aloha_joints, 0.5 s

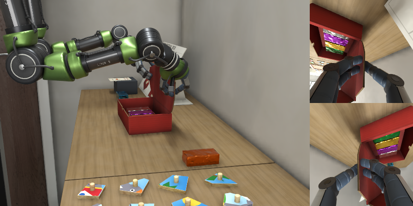R joints 10 3 103 32 -60 -162, 578 -158 157, 16 66 -74, -97 26 2, 0, tips 0 -8 144, 12 5 145, -12 8 147. L joints 7 -4 111 22 -56 -150, 554 152 157, 26 -62 -74, 91 41 -2, 0, tips 0 8 144, 12 -5 146, -12 -8 146. Torso joints 699. Base. Camera 319 -1171 394, 18 95 -26, 98 -19 0
[0.118, -0.073, 1.930, 0.378, -0.969, -2.611, 0.00, 0.000, 0.008, 0.144, 0.012, -0.005, 0.146, -0.012, -0.008, 0.146, 0.166, 0.047, 1.797, 0.554, -1.045, -2.834, 0.00, 0.000, -0.008, 0.144, 0.012, 0.005, 0.145, -0.012, 0.008, 0.147, 0.699, 0.000, 0.000, 0.000]

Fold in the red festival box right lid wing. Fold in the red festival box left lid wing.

[-0.331, -0.268, 2.078, -0.712, -1.076, -1.307, 0.00, 0.000, -0.009, 0.135, 0.012, 0.009, 0.138, -0.012, 0.010, 0.138, -0.180, -0.229, 2.048, -0.472, -0.921, -1.613, 0.00, 0.000, 0.009, 0.135, 0.012, -0.007, 0.139, -0.012, -0.011, 0.137, 0.698, 0.000, 0.000, 0.000]
